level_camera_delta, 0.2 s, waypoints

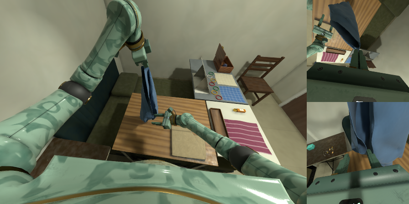R 10 630 335, -87 42 27, 29 0 96, 53. L -35 273 434, 21 90 37, -16 -35 92, 2. Base. Camera 1768, 0 79 61, 100 0 0

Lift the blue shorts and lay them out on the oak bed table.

R500500500 L500499500500500500499 B500500500
